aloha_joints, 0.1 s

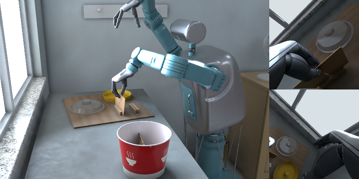R joints 161 7 -78 57 96 -110 52, 507 -45 429, 0 0 -100, 100 0 0, 96, tips 15 -12 123, 21 106 124, 4 106 125. L joints 132 31 -98 111 73 -86 89, 577 108 101, 0 0 -100, -99 -16 0, 0, tips 15 -40 124, 24 -52 125, 7 -52 125. Torso joints 119. Base. Camera 774 1476 574, -19 -93 -31, -98 20 0
[2.312, 0.545, -1.711, 1.937, 1.282, -1.502, 1.558, 0.00, 0.015, -0.040, 0.124, 0.024, -0.052, 0.125, 0.007, -0.052, 0.125, 2.816, 0.123, -1.369, 0.991, 1.676, -1.912, 0.914, 1.00, 0.015, -0.012, 0.123, 0.021, 0.106, 0.124, 0.004, 0.106, 0.125, 0.119, 0.000, 0.000, 0.000]

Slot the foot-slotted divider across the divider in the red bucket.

[2.350, 0.540, -1.670, 1.898, 1.335, -1.535, 1.511, 0.00, 0.018, -0.059, 0.116, 0.022, -0.043, 0.121, 0.005, -0.042, 0.120, 2.816, 0.123, -1.369, 0.991, 1.676, -1.912, 0.914, 1.00, 0.015, -0.012, 0.123, 0.021, 0.106, 0.124, 0.004, 0.106, 0.125, 0.119, 0.000, 0.000, 0.000]
